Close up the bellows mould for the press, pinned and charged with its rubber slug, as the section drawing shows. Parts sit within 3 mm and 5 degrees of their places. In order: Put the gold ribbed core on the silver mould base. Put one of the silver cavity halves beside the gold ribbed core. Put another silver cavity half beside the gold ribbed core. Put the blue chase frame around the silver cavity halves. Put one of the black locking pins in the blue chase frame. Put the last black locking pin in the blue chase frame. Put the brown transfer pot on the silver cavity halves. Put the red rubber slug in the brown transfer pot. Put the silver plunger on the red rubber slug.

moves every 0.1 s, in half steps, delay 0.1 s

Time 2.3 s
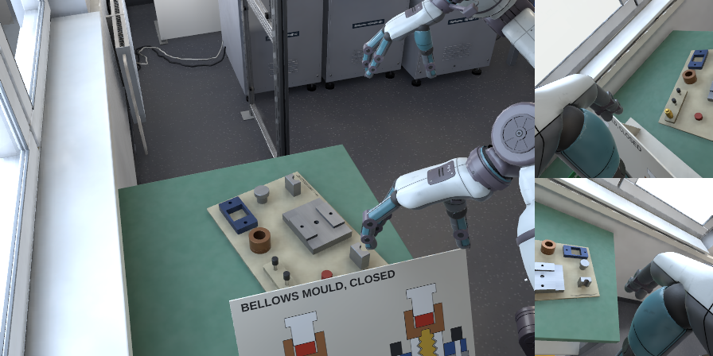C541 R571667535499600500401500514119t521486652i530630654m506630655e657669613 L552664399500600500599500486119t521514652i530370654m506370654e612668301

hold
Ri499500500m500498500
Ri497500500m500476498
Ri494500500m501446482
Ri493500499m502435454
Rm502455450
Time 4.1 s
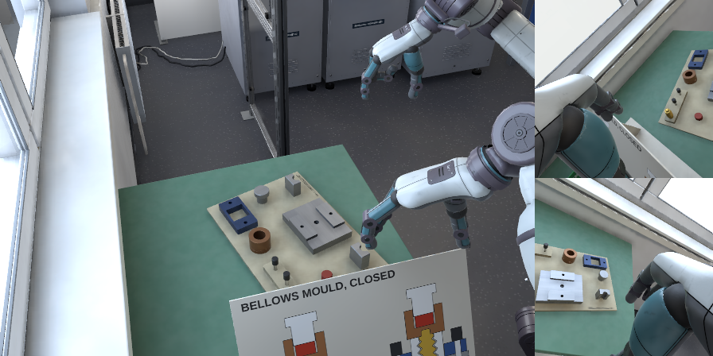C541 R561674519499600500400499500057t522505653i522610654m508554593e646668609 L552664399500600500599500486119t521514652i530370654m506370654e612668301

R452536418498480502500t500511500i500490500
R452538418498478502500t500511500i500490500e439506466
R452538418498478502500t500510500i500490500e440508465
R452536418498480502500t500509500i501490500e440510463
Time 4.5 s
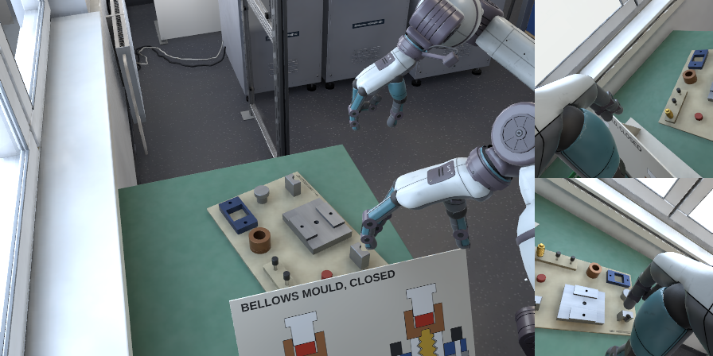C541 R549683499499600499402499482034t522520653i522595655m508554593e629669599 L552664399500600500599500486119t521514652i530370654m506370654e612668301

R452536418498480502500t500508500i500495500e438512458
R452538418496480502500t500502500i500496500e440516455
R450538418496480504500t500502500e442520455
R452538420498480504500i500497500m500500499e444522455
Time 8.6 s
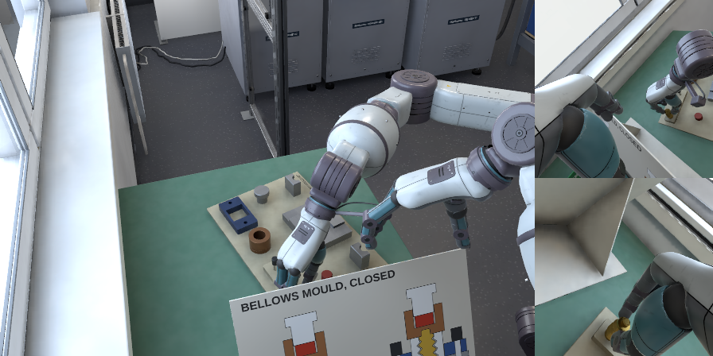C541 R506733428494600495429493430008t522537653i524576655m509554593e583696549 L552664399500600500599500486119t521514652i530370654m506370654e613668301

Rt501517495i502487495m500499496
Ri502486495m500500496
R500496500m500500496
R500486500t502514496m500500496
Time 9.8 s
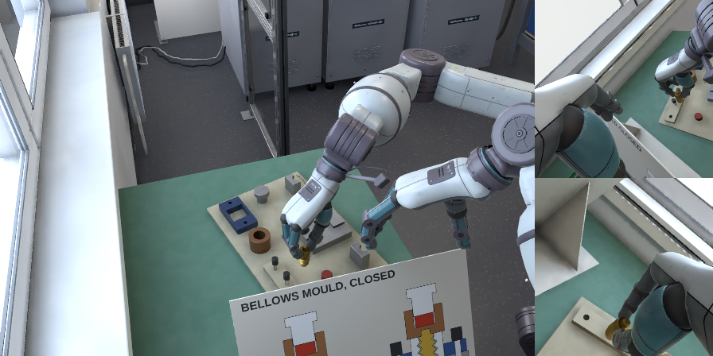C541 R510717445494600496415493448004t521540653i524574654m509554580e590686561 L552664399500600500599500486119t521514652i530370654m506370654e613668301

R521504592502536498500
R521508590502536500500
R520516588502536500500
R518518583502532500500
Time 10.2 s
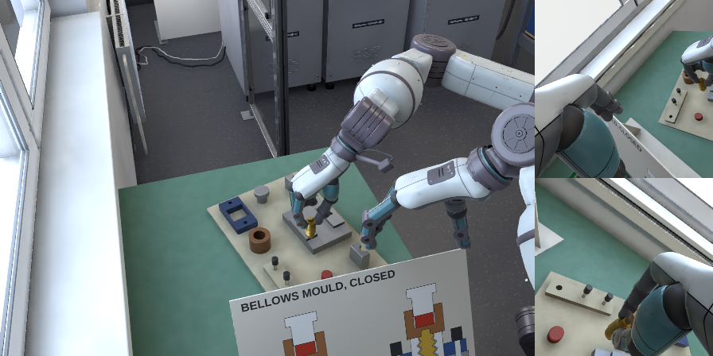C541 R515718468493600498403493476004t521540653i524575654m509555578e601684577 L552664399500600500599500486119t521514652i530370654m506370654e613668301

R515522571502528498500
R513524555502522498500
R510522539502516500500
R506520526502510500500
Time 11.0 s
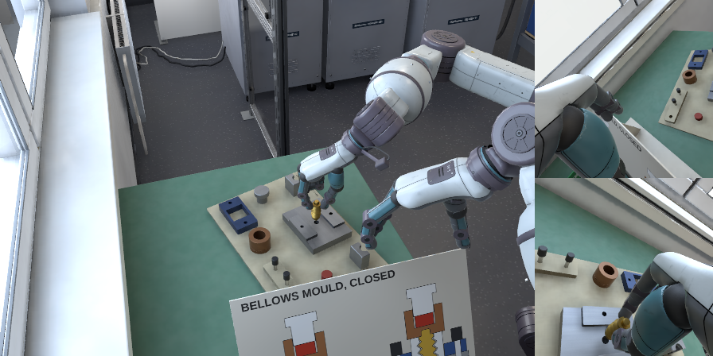C541 R519726485493600500400493500004t521540653i524575654m509555578e608688585 L552664399500600500599500486119t521514652i530370654m506370654e613668301

hold
hold
R500500500500500498500
R500502500500500496500
R500504500502500496500
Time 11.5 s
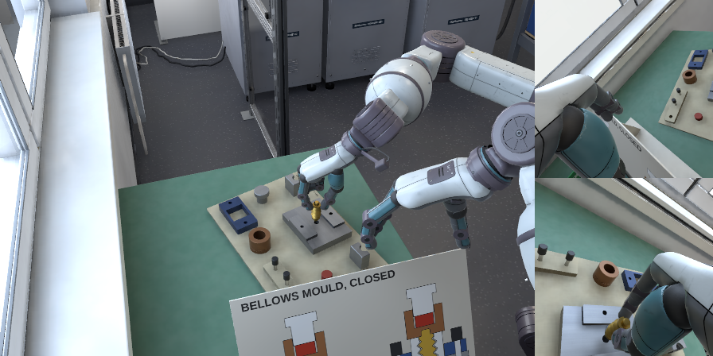C541 R519726485493600500400493500004t521540653i524575654m509555578e608688585 L552664399500600500599500486119t521514652i530370654m506370654e613668301

R500506500502500496500
R500508500502500496500e498496498
R500510500e498498498
R500510500
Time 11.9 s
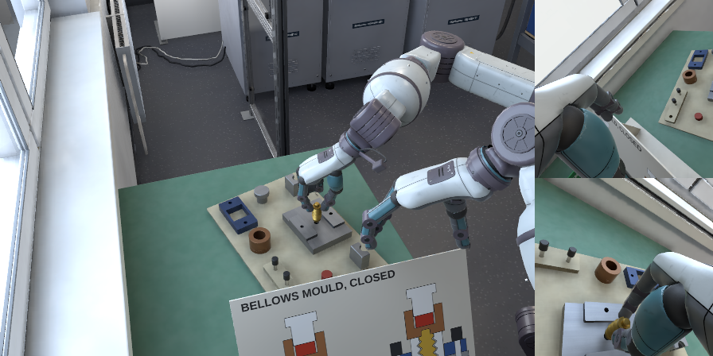C541 R519728485497600501400497499004t521540653i524575654m509555578e607687584 L552664399500600500599500486119t521514652i530370654m506370654e612668301

R500510500
R500510500
R500508500
R500504500
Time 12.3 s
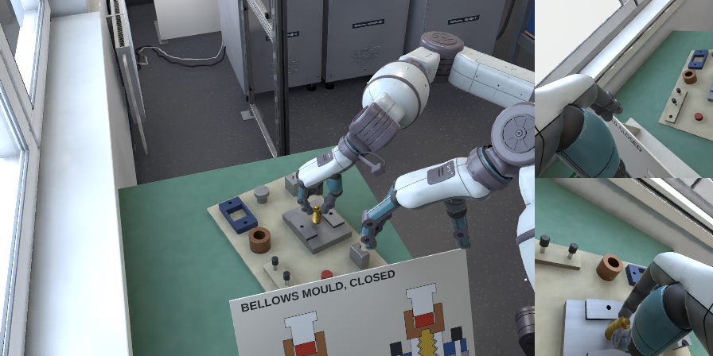C541 R519730485497600501400497499004t521540653i524575654m509555578e607689584 L552664399500600500599500486119t521514652i530370654m506370654e612668301

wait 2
Rt502509498i501492498
R500498500t500501500i500499500
Rt500499500i500501500
hold
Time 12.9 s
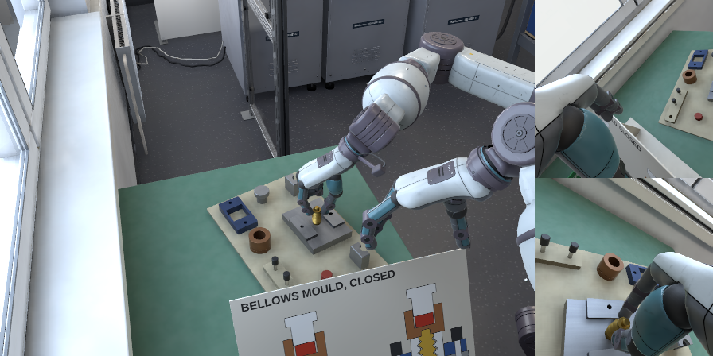C541 R519730485497600501400497499007t521539653i524576655m509555578e607689584 L552664399500600500599500486119t521514652i530370654m506370654e612668301

Ri500501500
Rt500499500
Rt500496500i499504500
Rt501492500i499507500m500500502
Rt501494500m500499509
R500496500m500500508
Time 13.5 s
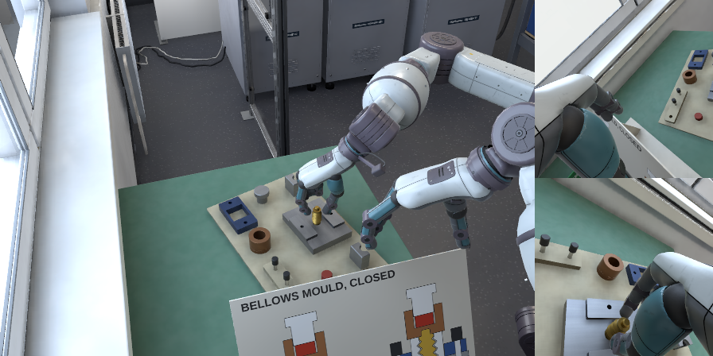C541 R519730485497600501400497499016t521533653i523582655m509555580e607688584 L552664399500600500599500486119t521514652i530370654m506370654e612668301

R500488500i500502500m500500505
R498474502t500498500i500503500m500500503
R498456502500502498500t500495500i499506500m500500503
R495452513498512498500t500491500i499508500m500500503
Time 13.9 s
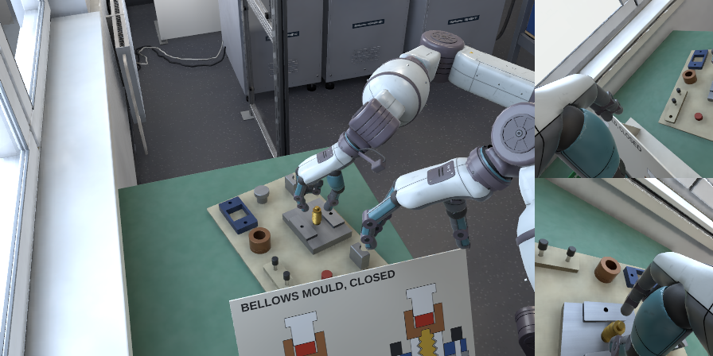C541 R519726486497600501400497500020t521530653i523586655m509554588e607687584 L552664399500600500599500486119t521514652i530370654m506370654e612668301

R487460533498530500500t500489500i499510500m500500503
R481478550500544500500m500500503
R475492559500550500500e497480494
R474504561500554498500i500502500
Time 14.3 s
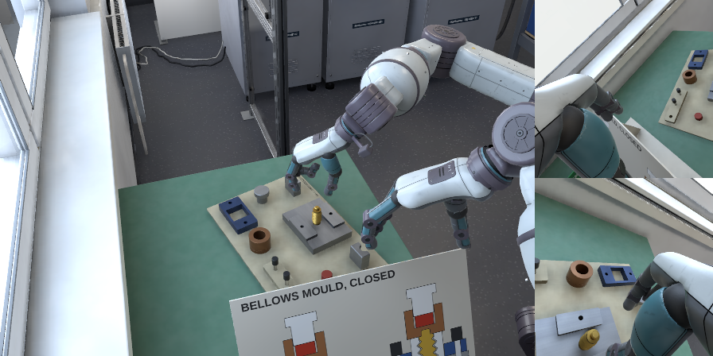C541 R516719493498600500403498524036t521519653i522596655m509555592e607683583 L552664399500600500599500486119t521514652i530370654m506370654e612668301

R476508561500554498500m500500501
R476514561500552498500
R476516561502552500500
R477520556502550500500
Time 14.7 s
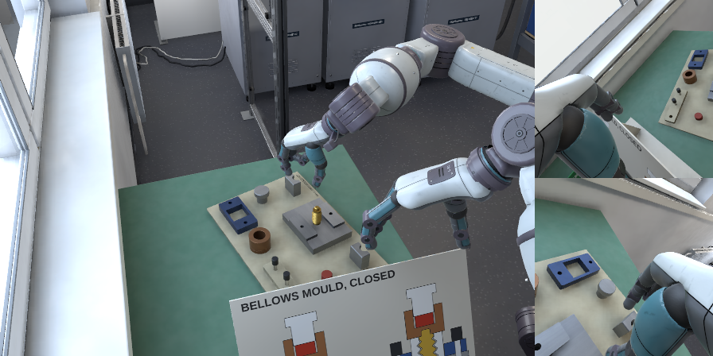C541 R510721508499600499423500564038t521518653i522598655m509555593e604682581 L552664399500600500599500486119t521514652i530370654m506370654e612668301

R481520550502544498500
R484520542502536498500e489500487
R487518533502530500500e493482489
R490516523502522500500e497476492
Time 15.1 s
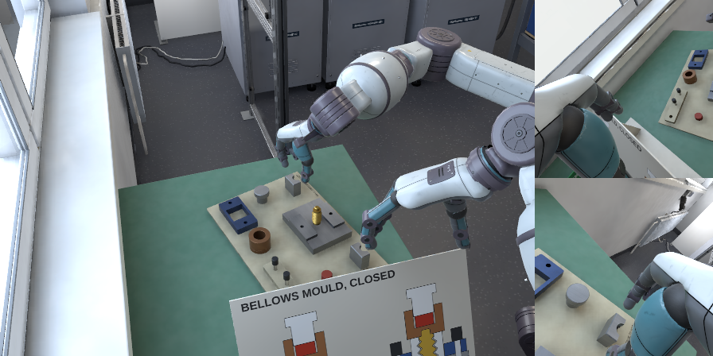C541 R507725517500600499442501582038t521518653i522598655m509555593e602682579 L552664399500600500599500486119t521514652i530370654m506370654e612668301

R493510515502514500500
R497510508502508500500
R498508504
hold
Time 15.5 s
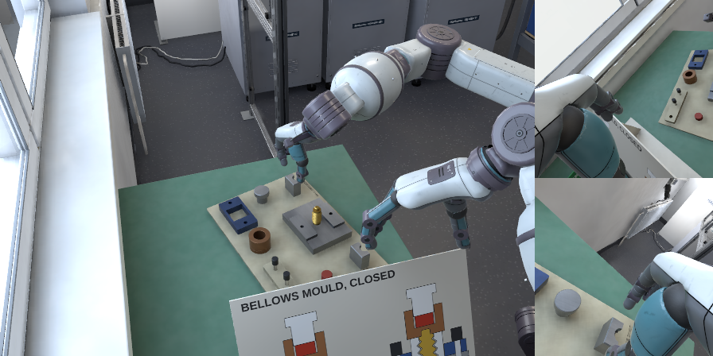C541 R505727520500600499450500587038t521518653i522598655m509555593e602680577 L552664399500600500599500486119t521514652i530370654m506370654e612668301

R500502502500500500500
hold
hold
R500510500
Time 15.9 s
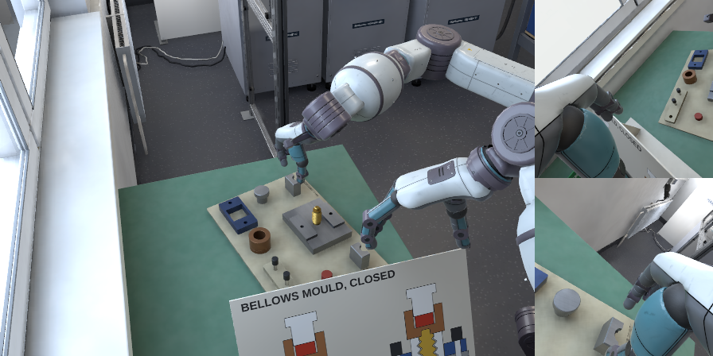C541 R505728520500600499450500587038t521518653i522598655m509555593e602680577 L552664399500600500599500486119t521514652i530370654m506370654e612668301

R500522500
R500532500
R500534500
R500528500
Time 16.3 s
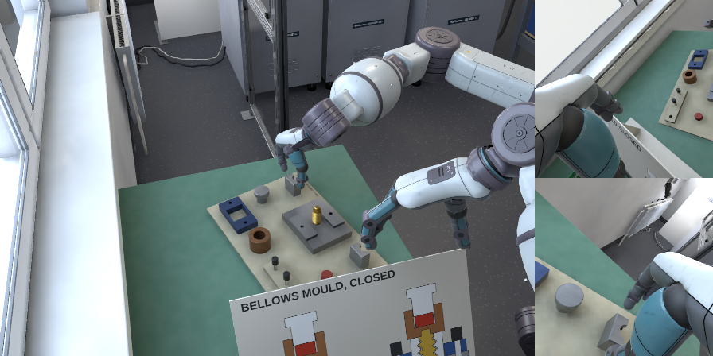C541 R505733520500600500450500587038t521518653i522598655m509555593e601682577 L552664399500600500599500486119t521514652i530370654m506370654e612668301

R500520500t500502500i500498500
R500512500t500505500i500495500
R500506500
R500502500t500504500i500495500
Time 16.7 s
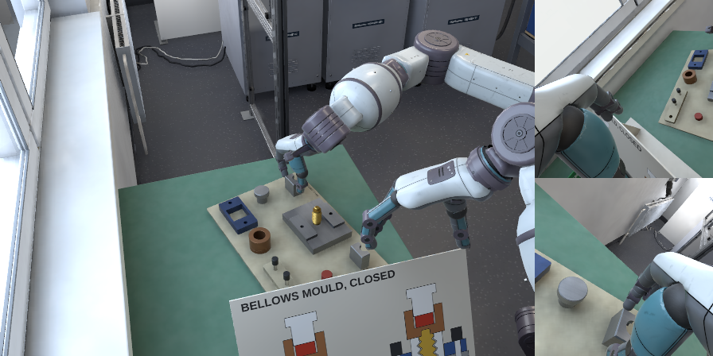C541 R505737520500600500450500587033t521521653i522594655m509555593e601684578 L552664399500600500599500486119t521514652i530370654m506370654e612668301

Rt500503500i500495500
Rt500503500i501495500
Rt500503500i501495500
Rt500504500i500495500
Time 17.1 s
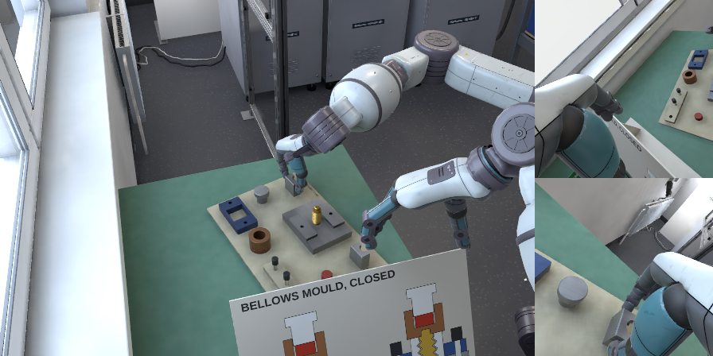C541 R505737520500600499450500587027t521525653i522589655m509555593e601685578 L552664399500600500599500486119t521514652i530370654m506370654e612668301

Rt500499500i500495500
Rt500504499i500496499m500500499
Rt501511498i502490498m500500496
Rt501518497i502485496
R500500498i502484496m500500496
Rt501518497i502483496m500500496
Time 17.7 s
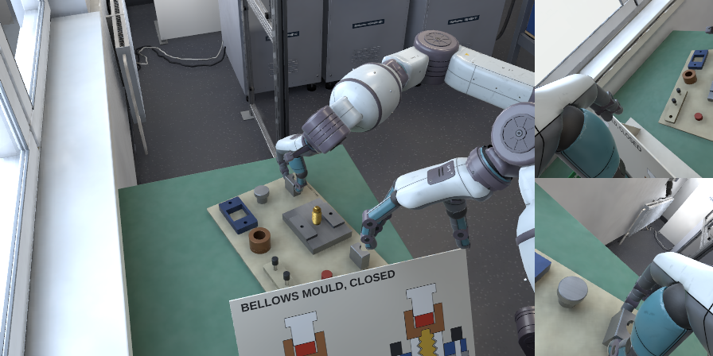C541 R505737520500600500450500587023t521526653i523586655m509555590e601685578 L552664399500600500599500486119t521514652i530370654m506370654e612668301

R500492498502498500500m500500496
R502480496502496500500m500500496
R507466485500484500500m500500496
R512458473500472500500
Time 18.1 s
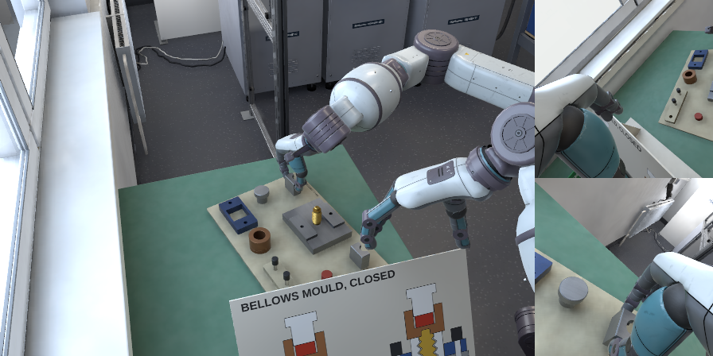C541 R505735520500600500449500586023t521527653i522586655m509555585e601684577 L552664399500600500599500486119t521514652i530370654m506370654e612668301

R517448462500460500500m500500496
R520446454498452500500
R521450450498448498500
R521452448498446498500m500501499
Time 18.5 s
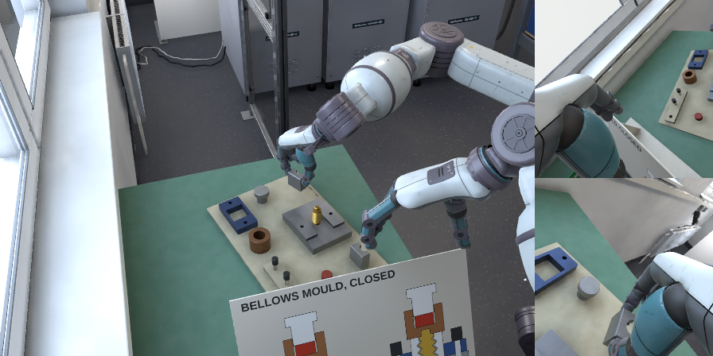C541 R509724511500600501424500565023t521527653i522586655m509555580e605678581 L552664399500600500599500486119t521514652i530370654m506370654e612668301

R521456446498444500500
R523460448498442500500
R525464447498442500500e518490516
R523468446498442498500
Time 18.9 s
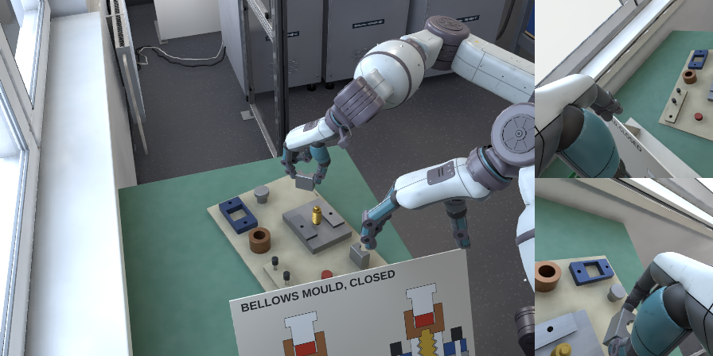C541 R513716500500600501405500532023t521527653i522586655m509556579e608677583 L552664399500600500599500486119t521514652i530370654m506370654e612668301

R523476444498440498500
R523488444496440498500
R523502444496440498500
R523520448496444498500
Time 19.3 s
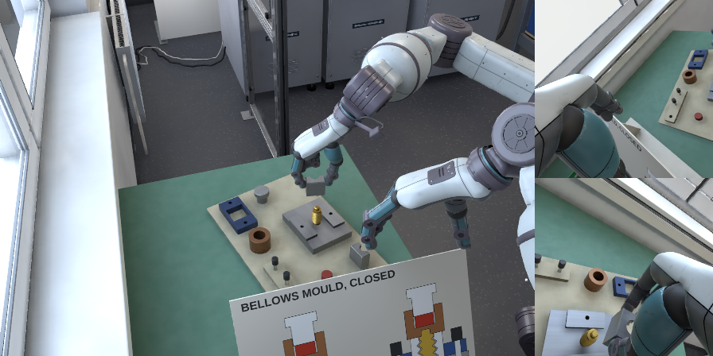C541 R518711488500600502401501488023t521527653i522586655m509556579e609677585 L552664399500600500599500486119t521514652i530370654m506370654e612668301

R518538458498454500500
R513552469498468500500e498534504
R508554481498480498500e498528502
R505546491498490498500e503522506
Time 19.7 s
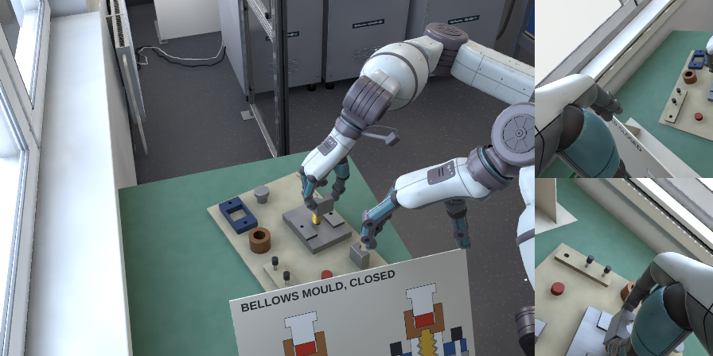C541 R522720478500600501412501453023t521527653i522586655m509556579e608684585 L552664399500600500599500486119t521514652i530370654m506370654e612668301

R502532498
R502520500498498500500
R502512500
R500506500
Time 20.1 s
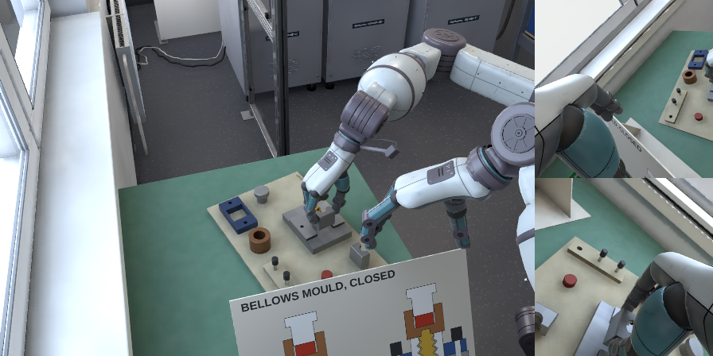C541 R523727477500600501413501450023t521527653i522586655m509556579e608687586 L552664399500600500599500486119t521514652i530370654m506370654e612668301

hold
hold
hold
R500500500
R498502504500502498500
